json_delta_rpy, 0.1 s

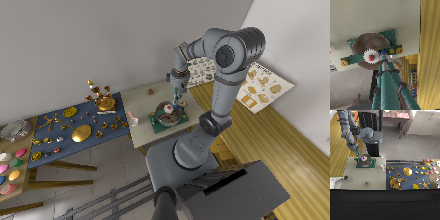R 398 -101 253, 0 0 -100, 51 -86 0, 21. Base. Head -22 58. Camera 4 143 823, 49 -20 -85, -37 -93 0

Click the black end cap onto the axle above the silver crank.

{"arm": {"position": {"x": -1.8, "y": 0.0, "z": -5.6}, "grip": 0.09}}
